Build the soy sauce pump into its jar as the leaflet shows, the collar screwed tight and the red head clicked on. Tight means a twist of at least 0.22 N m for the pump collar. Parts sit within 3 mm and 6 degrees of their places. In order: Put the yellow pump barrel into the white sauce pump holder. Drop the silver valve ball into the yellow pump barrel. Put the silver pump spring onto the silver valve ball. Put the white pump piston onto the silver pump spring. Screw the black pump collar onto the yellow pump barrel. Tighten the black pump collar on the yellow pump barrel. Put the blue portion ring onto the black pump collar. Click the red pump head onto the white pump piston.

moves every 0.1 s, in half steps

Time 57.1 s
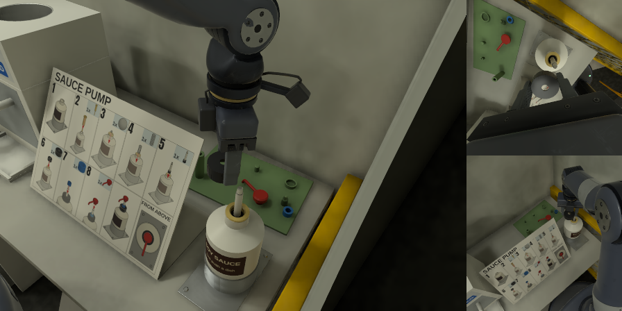C541 R509588343500600501516501401051e447482308

hold
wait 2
R511500488
R521502477
R526508471
R525514473
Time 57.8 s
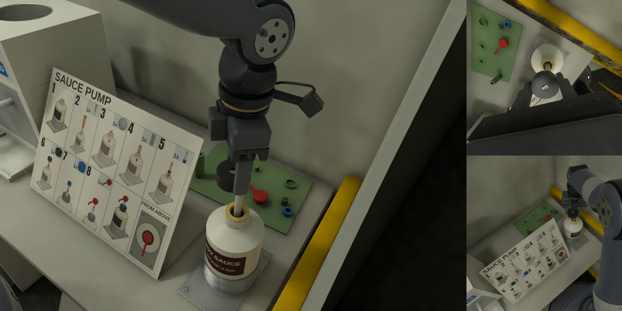C541 R513590338500600501516501401051e449483307

R516526481
R504534493
R498532499
R498526499
R498524499
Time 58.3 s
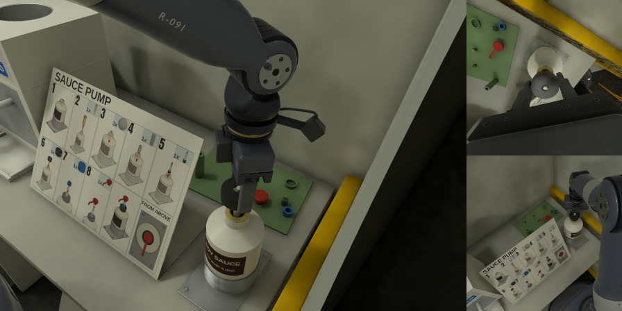C541 R515598337500600501516501401051e454486308

R498524499
R498534499
R498544499
R501540498
R499530497
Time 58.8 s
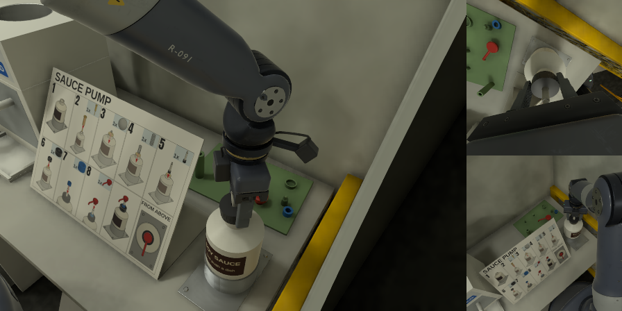C541 R515607336500600500516500401051e459489310

R498518499
R497508501500500500507
R497506501500500500506
hold
R496504500502500501508
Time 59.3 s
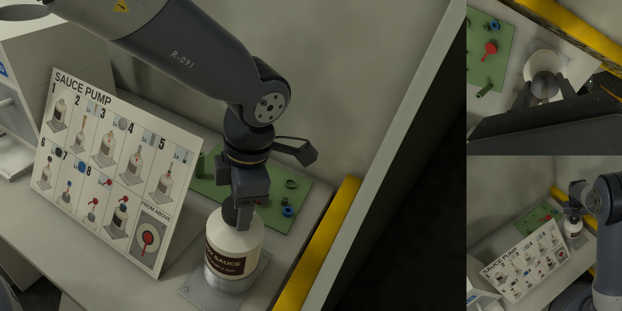C541 R515608336500600500516500401051e460490311

R496502500502500501506
hold
hold
R497502501500522500500
R497502501500550500500
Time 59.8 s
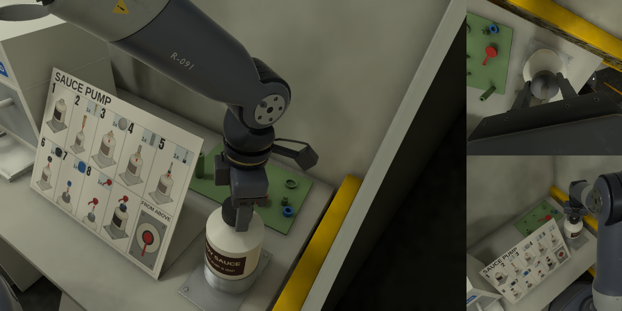C541 R515609336500600501505501400051e460490311

R497502501500578500500
R497502501500600500500
R496502503500610500500
R496502503500612500500
R496502503500612500500
